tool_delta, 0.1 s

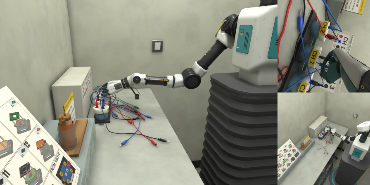R -216 408 1155, -76 43 48, -55 -3 -84, 0, tips 18 38 109, 18 58 110, 7 46 62, -10 43 56, -22 42 51. Base. Camera 512, 0 33 95, 100 0 0

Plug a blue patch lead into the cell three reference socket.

R500500500500500500500t503527482i507473474m500500500r500500500l500500500 B500500500
